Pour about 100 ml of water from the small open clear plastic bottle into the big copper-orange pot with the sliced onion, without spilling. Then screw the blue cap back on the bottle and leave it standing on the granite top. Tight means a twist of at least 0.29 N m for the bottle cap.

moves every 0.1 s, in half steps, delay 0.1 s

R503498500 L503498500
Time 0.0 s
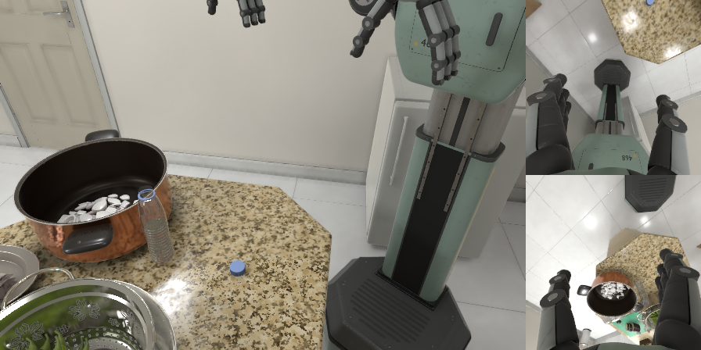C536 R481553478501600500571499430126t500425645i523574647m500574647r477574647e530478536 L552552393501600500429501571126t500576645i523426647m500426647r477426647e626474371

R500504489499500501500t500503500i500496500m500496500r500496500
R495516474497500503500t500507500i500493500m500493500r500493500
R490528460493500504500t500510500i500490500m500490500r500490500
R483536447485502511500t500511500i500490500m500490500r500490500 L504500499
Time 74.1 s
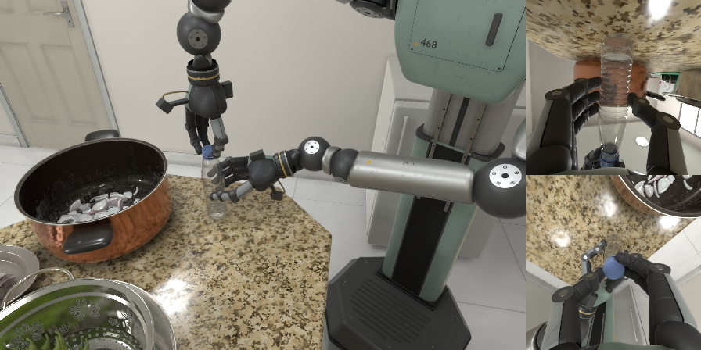C536 R471606418500600500448500585022t500480644i523512646m500520646r477577645e488513487 L472634418406534495505499400037t500528645i523476646m500474646r477474646e598597369

R503502497497590500500t500528487i500481492m500474489
R503502497497588500500r500501499
R503502497499590499500i500482492
R502502496500590500500
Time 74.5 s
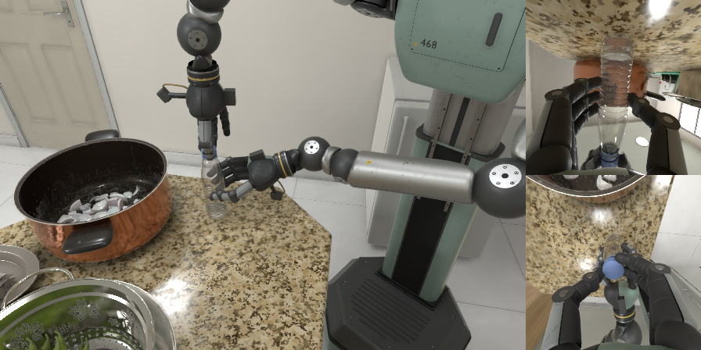C536 R471606417499600500512500599022t500480645i523512645m500520646r477577646e487517487 L472634418406534495505499400037t500528645i523476646m500474646r477474646e598597369

R500502497500588500500
R500502497497588500500
R500502500497588500500
R499502501499588499500
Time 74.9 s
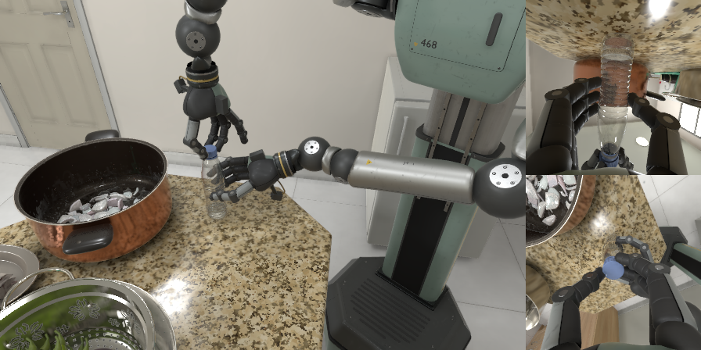C536 R471606416499600500572500570022t500480645i523511645m500520646r477578645e486521487 L472634418406534495505499400037t500528645i523476646m500474646r477474646e598597369

R499502501500590500500
R500502500499588501500
R500502500499588501500
R499502501500586500500
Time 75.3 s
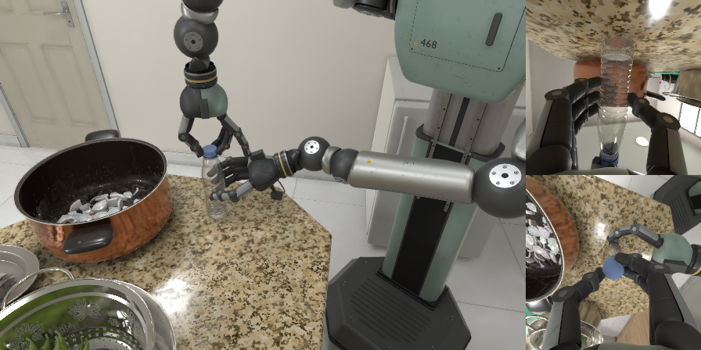C536 R470606416499600500600501510022t500480645i523511645m500520646r477578645e485524486 L472634418406534495505499400037t500528645i523476646m500474646r477474646e598597369

R497502503500588500500
R498502504499590501500
R501502504499590501500
R501502504499590501500
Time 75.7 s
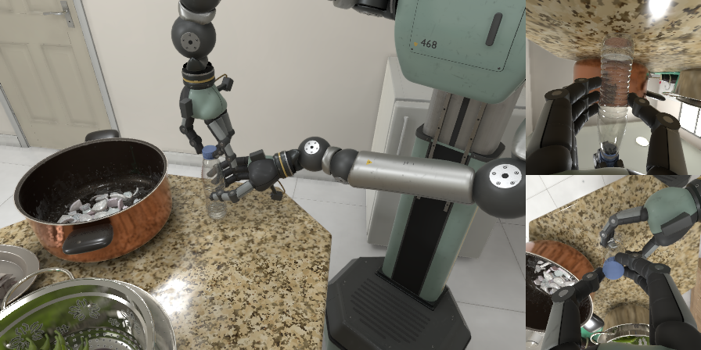C536 R469607416500600500585500447022t500480645i523511645m500520646r477578645e485525486 L472634418406534495505499400037t500528645i523476646m500474646r477474646e598597369

R501502504499588501500
R501502504500588500500
R503502506500578500500 Lt500481494i500508498m500510497
R503502506500568500500
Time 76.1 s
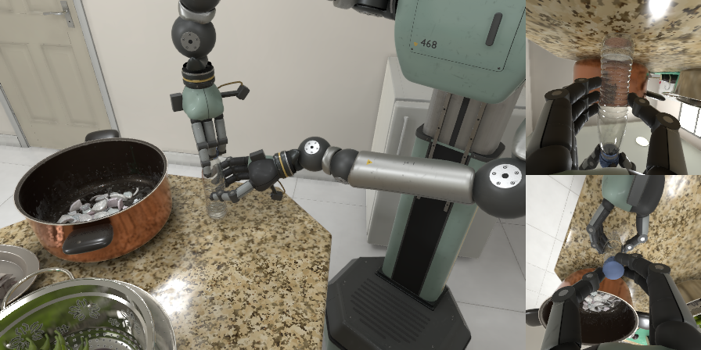C536 R469607417500600500533500406022t500480645i523511645m500520646r477578645e485525487 L472634418406534495505499400037t500528645i523476646m500474646r477474646e598597369

R503502503500556500500
R503502503500546500500
R503502503500536500500
R503502503500530500500
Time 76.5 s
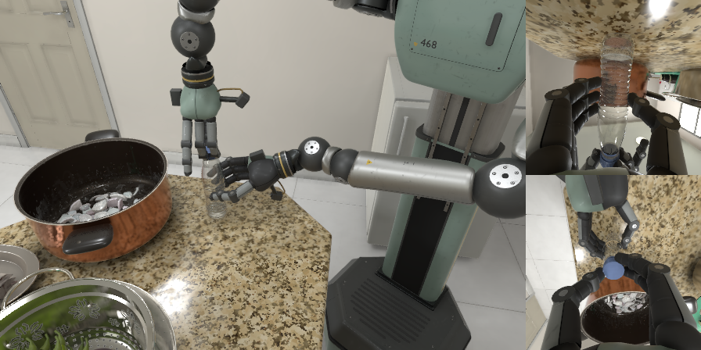C536 R468607417500600500490500401022t500480645i523511645m500520646r477578645e484525488 L472634418406534495505499400037t500528645i523476646m500474646r477474646e598597369

R504502502501528501500
R504502502501528501500
R504502502500522500500
R503502503500516500500
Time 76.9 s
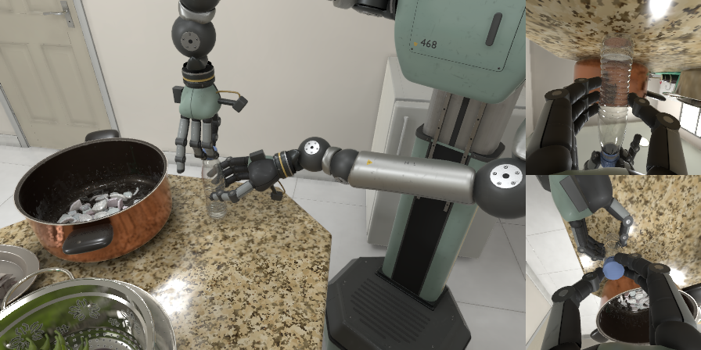C536 R469607418499600500469500405022t500480645i523511645m500520646r477578645e484525488 L472634418406534496504499400037t500529645i523476646m500474646r477474646e598597369

R503502503500510500500
R503502503501510501500
R504502502501510501500
R504502502500510500500
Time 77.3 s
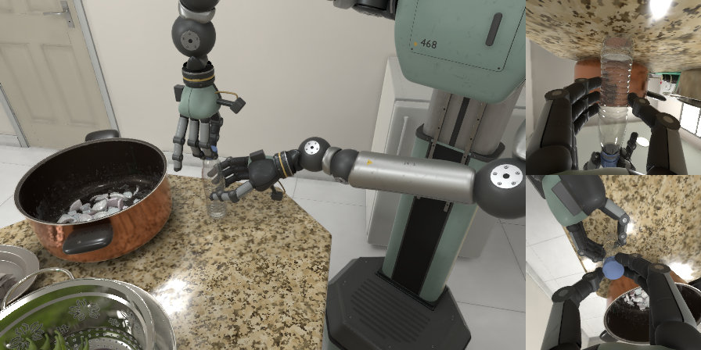C536 R469607418499600500461499408022t500480645i523511645m500520646r477578645e484525489 L472634418406534496504499400037t500529645i523476646m500474646r477474646e598597369

R504502502500510500500
R504502502500512500500
R503498500500498500500 L503498500500500500500
hold
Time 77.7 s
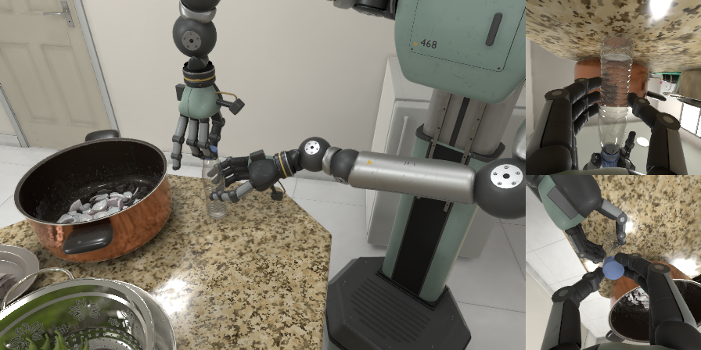C536 R469607418499600499454499411022t500480645i523511645m500520646r477578645e484525489 L472634418406534496504499400037t500529645i523476646m500474646r477474646e598597369

hold
hold
hold
hold
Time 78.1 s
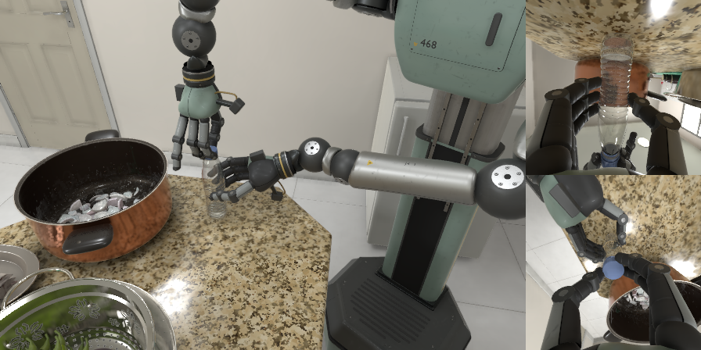C536 R469607418500600499458499409022t500480645i523511645m500520646r477578645e484525489 L472634418406534497503499400037t500529645i523476646m500474646r477474646e598597368

hold
hold
hold
hold
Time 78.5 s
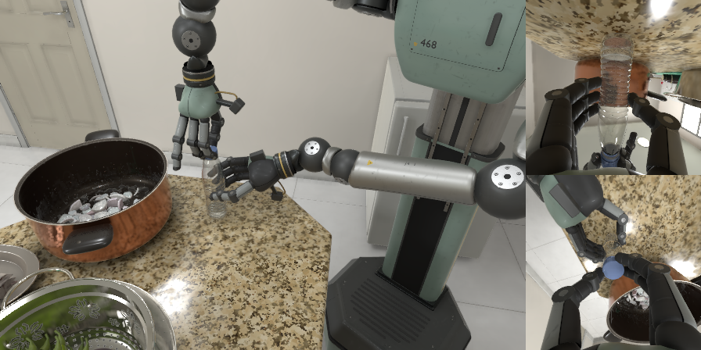C536 R469607418500600499458499409022t500480645i523511645m500520646r477578645e484525489 L472634418406534497503499400037t500529645i523476646m500474646r477474646e598597369

hold
hold
hold
hold
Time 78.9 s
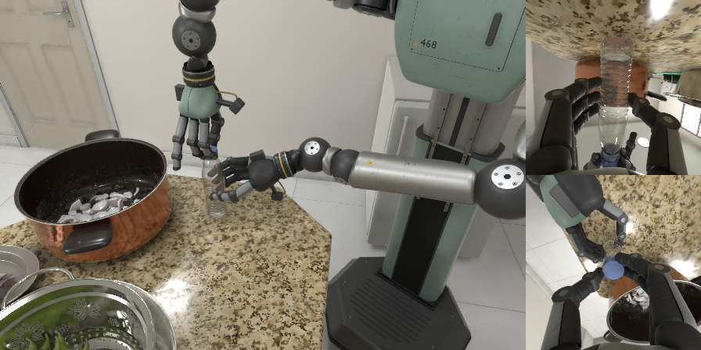C536 R469607418500600499458499409022t500480645i523511645m500520646r477578645e484525489 L472634418406534497503499400037t500529645i523476646m500474646r477474646e598597369

hold
hold
Rt500528486i500483493
hold
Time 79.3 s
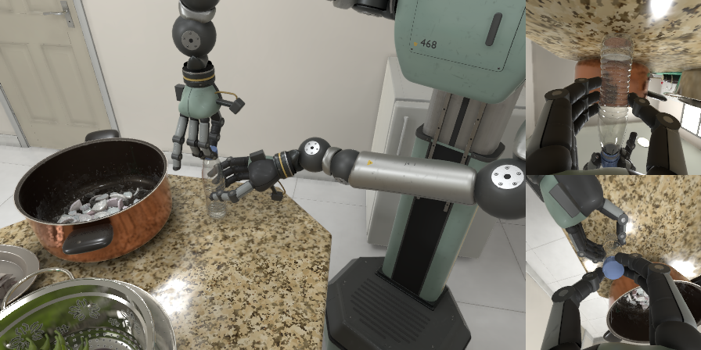C536 R469607418500600499458499409022t500480645i523511645m500520646r477578645e484525489 L472634418406534497503499400037t500529645i523476646m500474646r477474646e598597369

hold
hold
hold
Lt500480493i500507499m500509498r500509498
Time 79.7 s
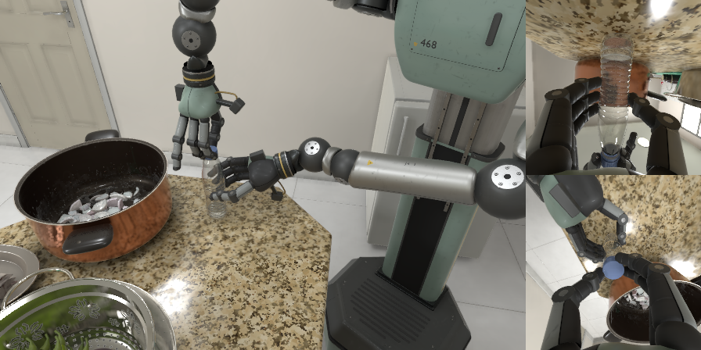C536 R469607418500600499458499409022t500480644i523512646m500520646r477578645e484525489 L472634418406534497503499400037t500529645i523476646m500474646r477474646e598597369

hold
hold
hold
R503498500500506500500
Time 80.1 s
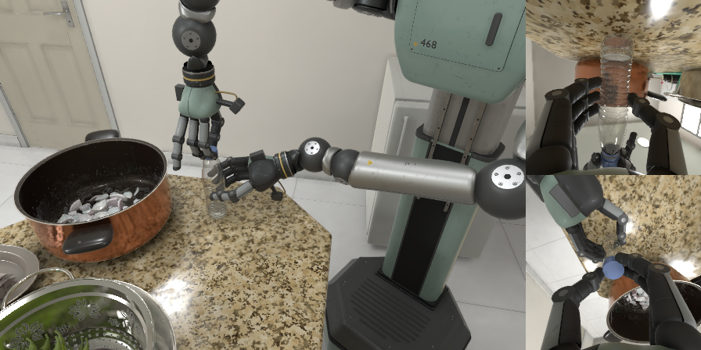C536 R469607418500600499458499409022t500480644i523512646m500520646r477578645e484525489 L472634418406534497503499400037t500529645i523476646m500474646r477474646e598597369

R503498500500510500500e503490492
R504498502500510500500e503488492
R504498502501508501500e503492492
R503498500501506501500e502498493
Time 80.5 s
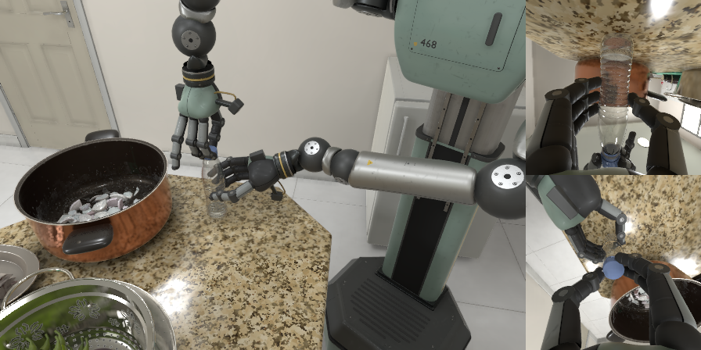C536 R469607418500600499454499411022t500480644i523511646m500520646r477578645e485524489 L472634418406534497503499400037t500529645i523476646m500474646r477474646e598597369

R503498500500504500500e500502492
R503500500500504500500e500500494
hold
hold
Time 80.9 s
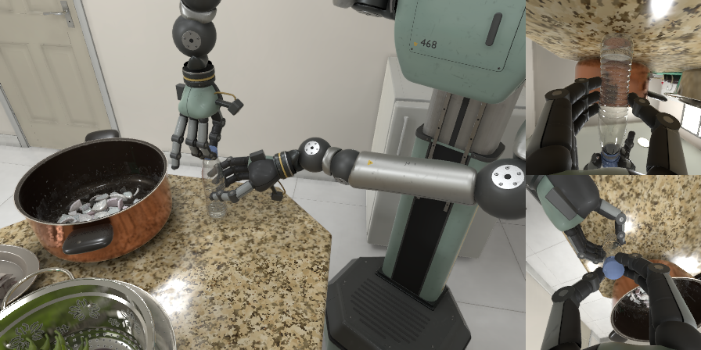C536 R469607418499600499452499412022t500480644i523511646m500520646r477578645e485523489 L472634418406534497503500400037t500529645i523476646m500474646r477474646e598597368

hold
hold
hold
hold
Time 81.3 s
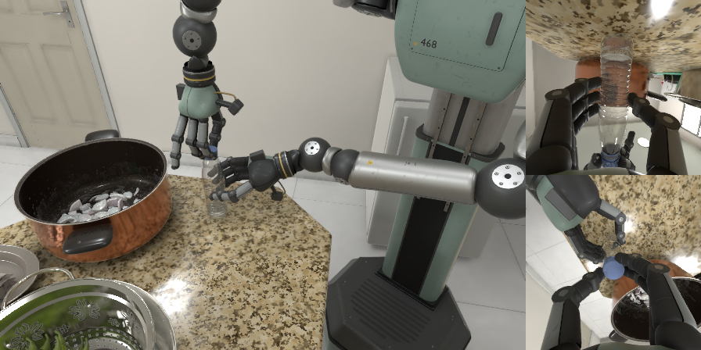C536 R469607418499600499452499412022t500480644i523511646m500520646r477578645e485523489 L472634418406534497503500400037t500529645i523476646m500474646r477474646e598597369

hold
hold
hold
hold
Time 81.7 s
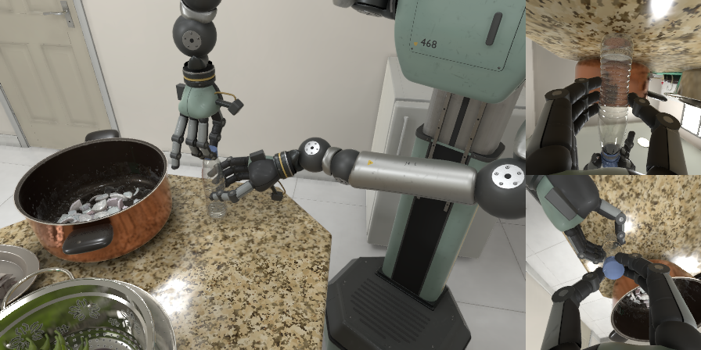C536 R469607418499600499452499412022t500480644i523511646m500520646r477578645e485523489 L472634418406534497503500400037t500529645i523476646m500474646r477474646e598597369

hold
hold
hold
hold
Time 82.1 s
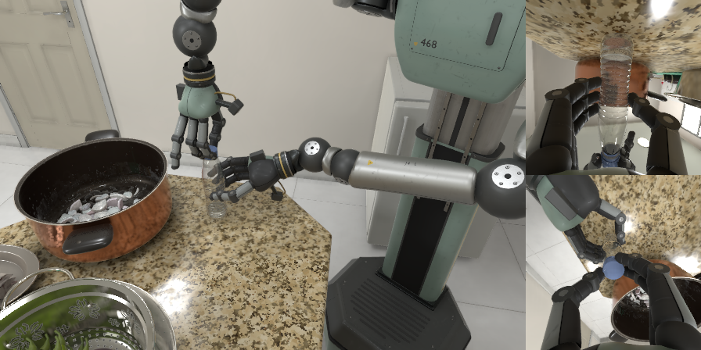C536 R469607418499600499452499412022t500480644i523511646m500520646r477578645e485523489 L472634418406534497503500400037t500529645i523476646m500474646r477474646e598597369

hold
hold
hold
hold
